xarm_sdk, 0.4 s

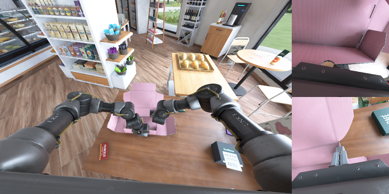R 595 -56 65, 72 1 -69, 1 -100 -1, 2. L 411 22 25, 0 -33 -94, 0 -94 33, 0. Base. Camera 129 4 734, 68 4 -73, 6 -100 0
right.set_servo_cartesian([595.4, -55.7, 64.5, -179.4, -46.3, -0.1])
right.set_gripper_position(19)
left.set_servo_cartesian([410.5, 22.3, 25.4, 160.7, -0.2, 0.1])
left.set_gripper_position(0)
base.move(0.0, 0.0, 0.0)

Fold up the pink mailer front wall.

right.set_servo_cartesian([574.2, -55.3, 63.8, -179.6, -46.0, 0.5])
right.set_gripper_position(0)
left.set_servo_cartesian([415.8, 22.0, 24.1, 160.3, 0.0, 0.3])
left.set_gripper_position(3)
base.move(0.1, 0.0, 0.0)
